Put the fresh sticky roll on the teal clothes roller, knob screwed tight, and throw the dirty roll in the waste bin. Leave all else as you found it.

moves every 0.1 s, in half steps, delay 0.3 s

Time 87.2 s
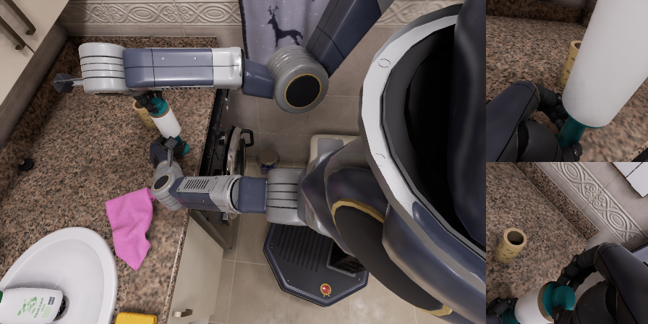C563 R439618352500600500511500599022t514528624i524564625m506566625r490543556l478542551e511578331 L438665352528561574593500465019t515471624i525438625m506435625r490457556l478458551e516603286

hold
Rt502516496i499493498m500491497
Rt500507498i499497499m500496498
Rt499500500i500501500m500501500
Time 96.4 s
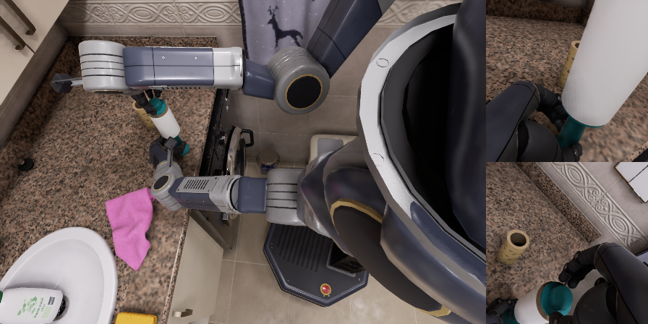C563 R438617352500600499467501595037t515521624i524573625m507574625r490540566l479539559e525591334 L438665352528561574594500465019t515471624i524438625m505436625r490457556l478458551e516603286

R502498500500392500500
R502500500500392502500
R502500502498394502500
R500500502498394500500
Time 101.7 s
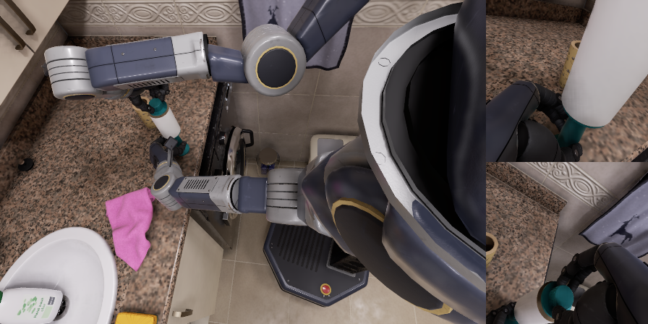C563 R439618351500600500532500595023t514528624i524566625m507566625r490542556l478542551e508573332 L438665352528561574594500465019t515471624i525438625m506436625r490457556l478458551e516603286

Rt500496500i500504500m500504500
Rt500495500i500505500m500504500r500499502l500499501
Rr500499506l501498505
Rm500502500r500499505l500499504
Rt501498501l501498504
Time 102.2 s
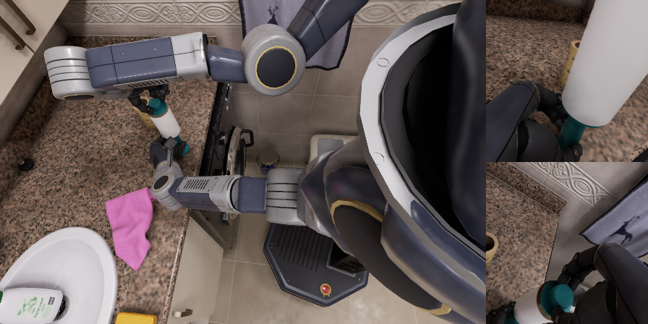C563 R438618351500600500532500595031t514524624i524570625m507571625r490542556l478542551e508573332 L438665352528561574594500465019t515471624i525438625m506436625r490457556l478458551e516603286

R502498502r500500502l501499504
R502496502r500500502l501499504
R502494502500498500500r500500502
R502494502500470500500r500500502
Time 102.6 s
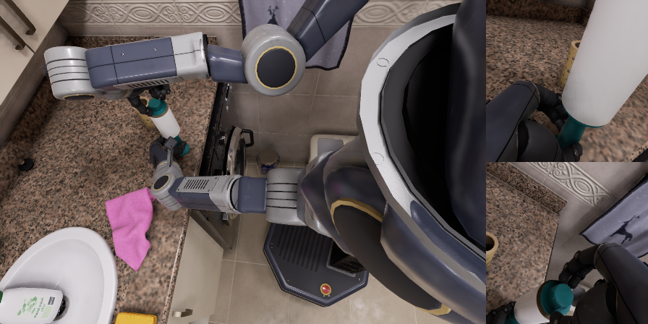C563 R438618351500600500532500595038t515520624i524573625m507573625r490540562l479539556e508573332 L438665352528561574594500465019t515471624i525438625m506436625r490457556l478458551e516603286

R502498502498428500500r500500502l500500501e560566491 Lt501473490i496516494m500512496
R504500500498402500500r500500502
R504500500500396502500
R502500502502394502500
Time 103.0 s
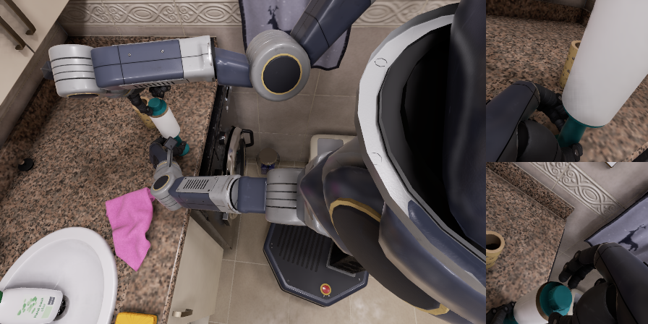C563 R438618352500600499507501600038t515520625i524573625m507573625r490540565l479539559e514580331 L438665352528561574594500465019t515471624i524438625m506436625r490457556l478458551e516603286

R502498502502392500500
R502498502500392500500
R502500500498394500500
R502500500500394500500
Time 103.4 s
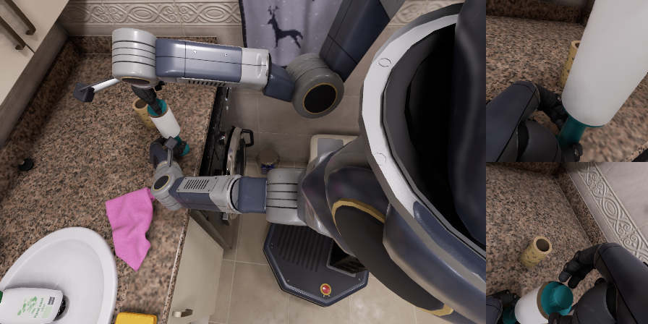C563 R438618352500600500440500580038t515520625i524573625m507573625r490540566l479539560e527593335 L438665352528561574594500465019t515471624i523438625m507436625r490457556l478458551e516603286

R500498502500392500500
R500498502498392500500
R502500502498394500500e457484529
R502500502498394500500
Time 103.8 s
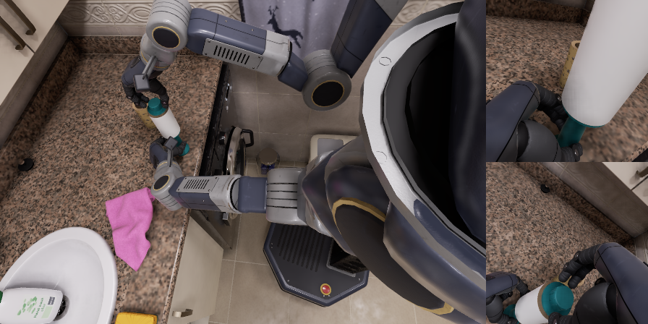C563 R439618351501600501401501512038t515520625i524573625m507573625r490540566l479539560e534600344 L438665352528561574594500465019t515471624i523438625m507436625r490457556l478458551e516603286

R500500500496392500500
R500498500498392498500
R502498502498392498500
R502498502498394500500
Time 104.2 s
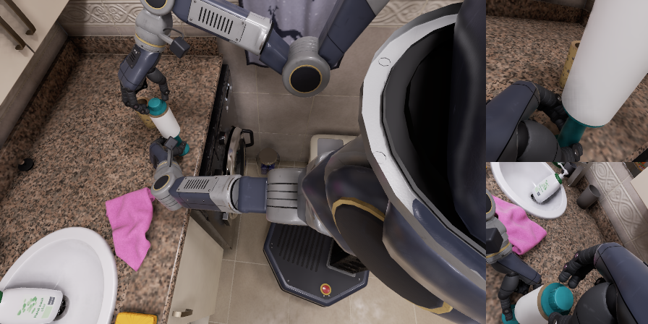C563 R438618352500600501430500429038t515520625i524573625m507573625r490540566l479539560e522595353 L438665352528561574594500465019t515471624i523438625m507436625r490457556l478458551e516603286

R502498502498396500500
R502496502500422500500
R504496502500464500500
hold
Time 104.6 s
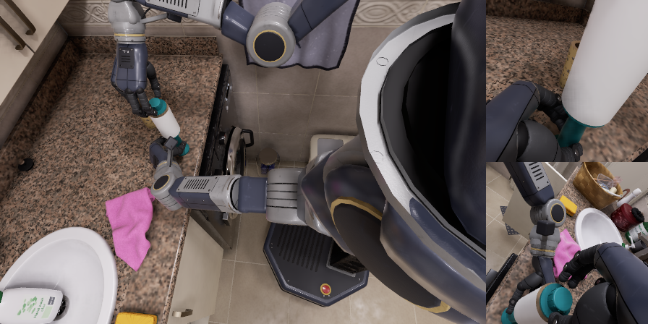C563 R438618352500600500494500400038t515520625i524573625m507573625r490540566l479539560e510585361 L438665352528561574594500465019t515471624i523438625m507436625r490457556l478458551e516603286

hold
hold
R500502500500500500500t500509500i500493501m500492501
Rt500513500i500489501m500489501
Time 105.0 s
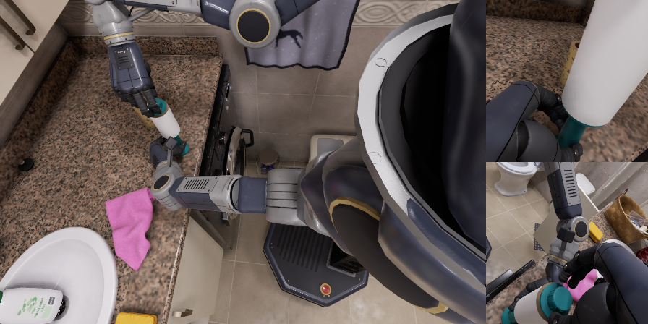C563 R439617352500600500520500402038t515520625i524573625m507573625r490540566l479539560e503576364 L438665352528561574594500465019t515471624i523438625m507436625r490457556l478458551e516603286

R500502500i500489500m500489500
R502504500t500504499i499500499m500499499
R502504502t501512496i499499498m499498497r500500498l500501498
Rt502519493i498495497m499494496r500500497l501500497
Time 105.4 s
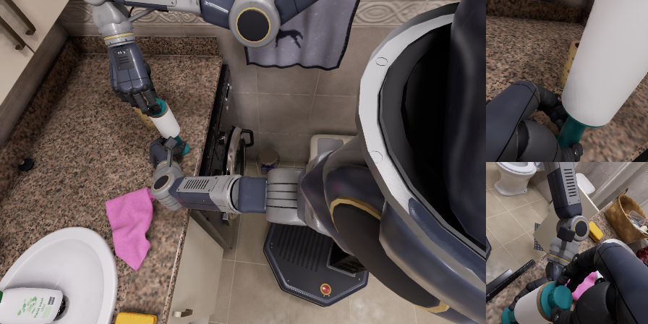C563 R438618352500600500520500402024t515526625i524565626m507566626r490540566l479539560e503575364 L438665352528561574594500465019t515471624i523438625m507436625r490457556l478458551e516603286

Ri499492498l501500497
R502500498500506500500t501518495i499490498m500490497r500500497l501501497
R502500498500542500500r500500497l501500497e526534481
R502500498500578500500l500500498
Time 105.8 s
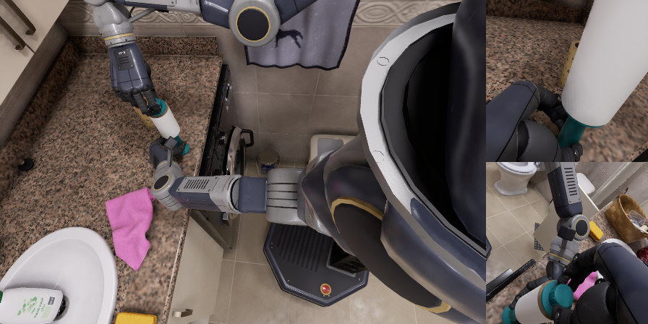C563 R438618352500600500520500402023t515529624i523567625m506567625r490540563l479539557e503575365 L438665352528561574594500465019t515471624i523438625m507436625r490457556l478458551e516603286

R504502500500598500500r500500497l500500498
R504502500500606500500
R504502500500608500500t503519494r500501497l500501498
R502502498500608500500
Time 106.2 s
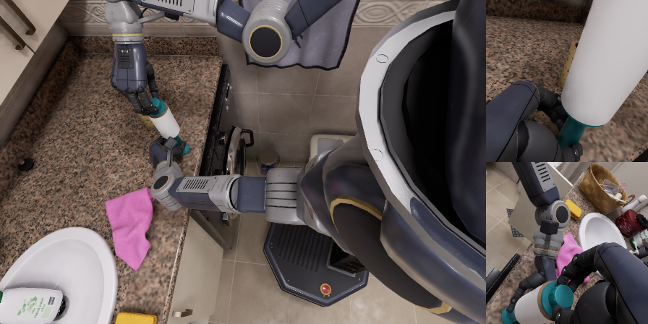C563 R438618352500600500471500404022t514529624i524566625m506566625r490540560l479540554e513587359 L438665352528561574594500465019t515471624i523438625m507436625r490457556l478458551e516603286

R502502498500608500500 Lt500474490i498515494
R502502498500608500500t504519494r500501499l500501499e557528461
R502502498502608500500
R502500498502608500500
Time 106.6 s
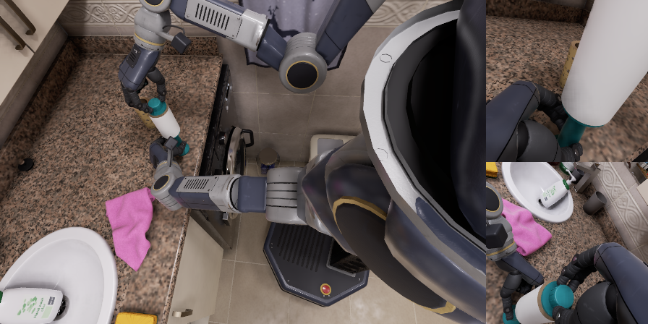C563 R439618352501600500410500456022t514529624i524566625m506566625r490541557l479541552e529598351 L438665352528561574594500465019t515471624i523438625m507436625r490457556l478458551e516603286

R502500498502608500500r499501499l500501499
R500502498502608500500
R500502498502608500500
R502500498502610500500
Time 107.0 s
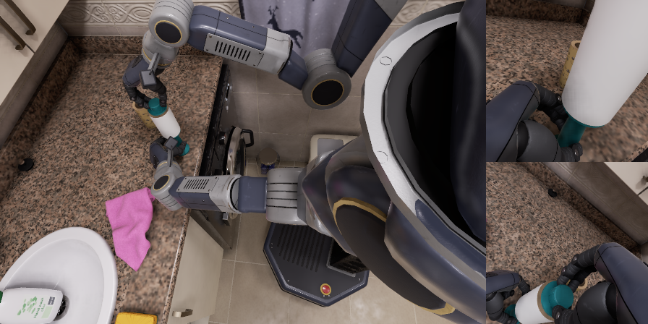C563 R439618352501600499406501534022t514529624i524566625m506566625r490542557l478542551e534600343 L438665352528561574594500465019t515471624i524438625m507436625r490457556l478458551e516603286

R502500498502610500500
R500500498500608500500
R500500500500606498500
R502500500500602498500
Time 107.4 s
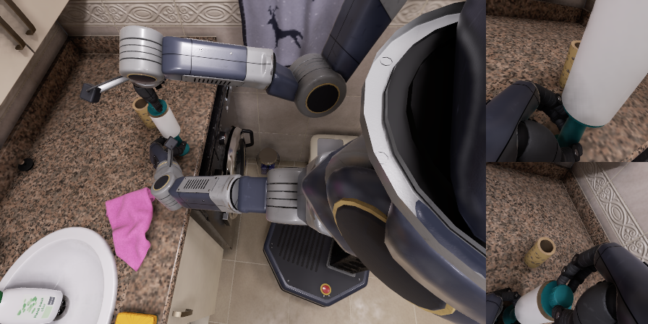C563 R439618352500600500461500592022t515529624i524566625m506566625r490542556l478542551e525591334 L438665352528561574594500465019t515471624i524438625m507436625r490457556l478458551e516603286

R502500500502572500500
R502498500502530500500
hold
hold
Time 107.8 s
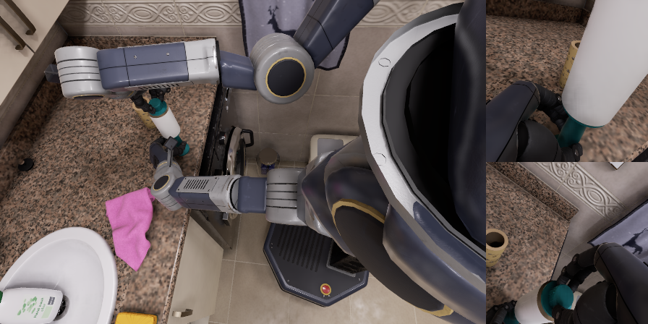C563 R438619351500600500530500595022t515529624i524566625m506566625r490542556l478542551e509574331 L438665352528561574594500465019t515471624i524438625m507436625r490457556l478458551e516603286

hold
hold
R502500502 Lt501473490m499513495
hold
hold
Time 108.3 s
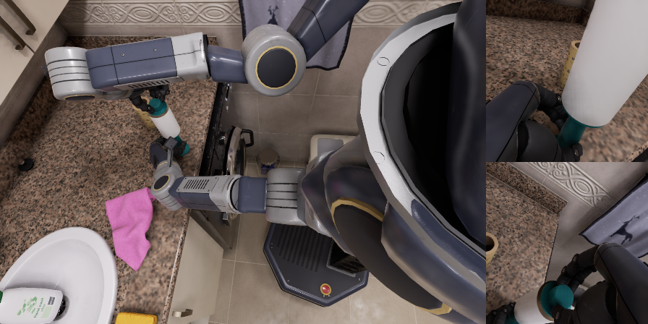C563 R438618352500600500532499595022t515529624i524566625m506566625r490542556l478542551e508573331 L438665352528561574594500465019t515471624i524438625m507436625r490457556l478458551e516603286

Rt503517495m500491497r500501500
Rt501508498i499496499m500496499
Rt500499500i500501500m500501500r500499500
Rt500498500i500502500m500502500r500499500
Rt500497500i500503500m500503500
Rt500497500i500504500m500504500
Rt500494500i500505500m500505500r500499502l500499501
Rr500499506l501497503
Rr500499505l501498506
Rl501499504
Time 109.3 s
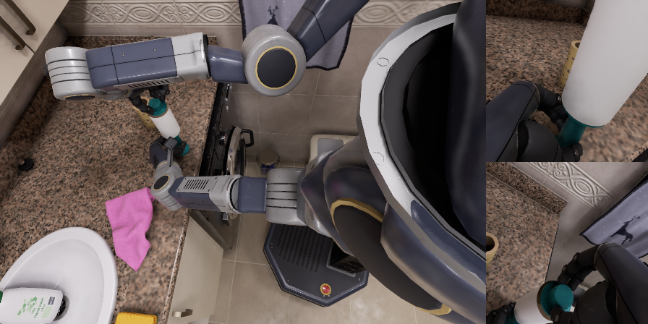C563 R438619352500600500532500595031t515525624i524571625m507571625r490542556l478542551e508573332 L438665352528561574594500465019t515471624i524438625m507436625r490457556l478458551e516603286

Rr500500502l500500502
Rr500500502l500500502
R502498502r500500502
R502496502r500500502
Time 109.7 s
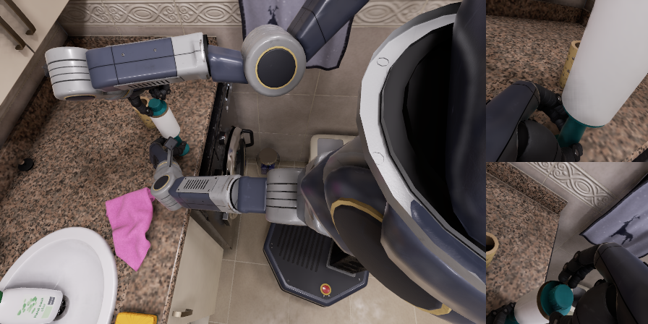C563 R438619352500600500532500595038t515520624i524573625m507574625r490540562l478540556e508573332 L438665352528561574594500465019t515471624i524438625m507436625r490457556l478458551e516603286

R502494502r500500502l500500502
R502496502498470500500r500500502
R502498502498428500500e560566489
R504500500500402500500r500500501l501499501
R506498500500394500500
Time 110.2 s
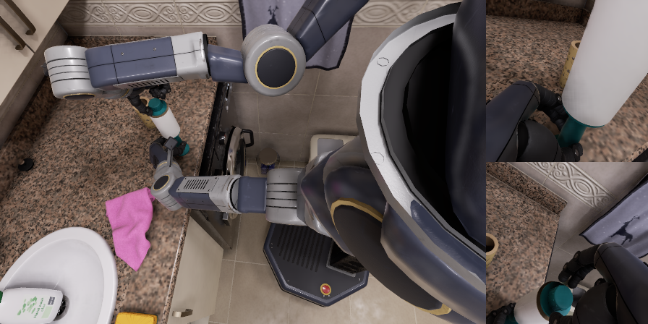C563 R438618352500600500529500596038t515520624i524573625m507574625r490540565l478540558e510575331 L438665352528561574594500465019t516471624i524438625m507436625r490457556l478458551e516603286

R504498502500394500500
R502500502500394502500
R502500502500392502500
R502498502500392500500 Lt500472489
